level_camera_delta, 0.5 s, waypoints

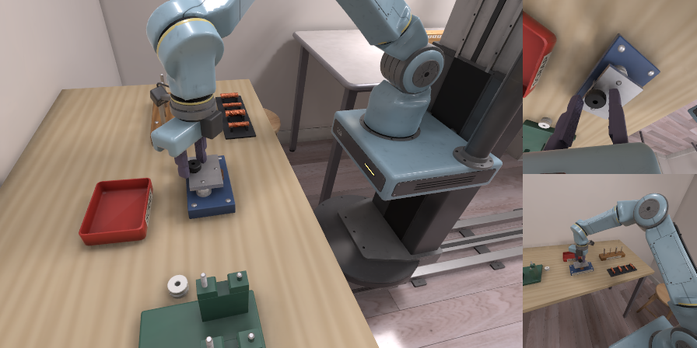R -97 320 421, 0 100 0, 46 0 89, 37. Base. Camera 384, 2 64 77, 100 -4 0

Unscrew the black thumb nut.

R511500484500620500500 B500500500
